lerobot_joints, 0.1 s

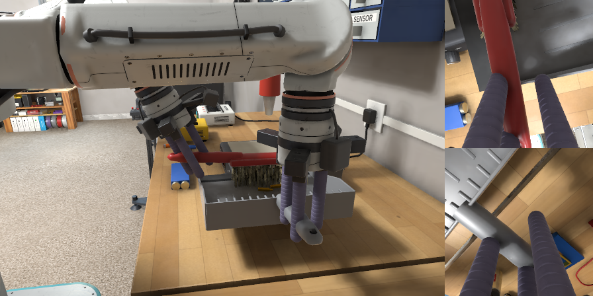R joints 87 44 95 47 49 110 57, 755 -498 105, 0 -3 -100, 100 0 0, 34. L joints 106 -23 66 60 -65 -78 103, 627 -294 114, 43 -2 -90, -5 -100 0, 34. Torso joints 762. Camera 597 -852 357, 13 93 -34, 99 -14 -1
{"right_j1.pos": 87.5, "right_j2.pos": 44.1, "right_j3.pos": 94.6, "right_j4.pos": 47.3, "right_j5.pos": 49.2, "right_j6.pos": 110.4, "right_j7.pos": 57.4, "right_grip.pos": 29, "left_j1.pos": 106.2, "left_j2.pos": -22.7, "left_j3.pos": 65.5, "left_j4.pos": 60.0, "left_j5.pos": -64.9, "left_j6.pos": -78.4, "left_j7.pos": 103.3, "left_grip.pos": 29, "t1.pos": 762.0}

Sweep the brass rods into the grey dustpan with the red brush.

{"right_j1.pos": 87.5, "right_j2.pos": 44.3, "right_j3.pos": 94.6, "right_j4.pos": 47.7, "right_j5.pos": 49.1, "right_j6.pos": 110.5, "right_j7.pos": 57.5, "right_grip.pos": 21, "left_j1.pos": 102.5, "left_j2.pos": -22.4, "left_j3.pos": 70.7, "left_j4.pos": 58.4, "left_j5.pos": -69.4, "left_j6.pos": -82.9, "left_j7.pos": 104.0, "left_grip.pos": 21, "t1.pos": 762.1}
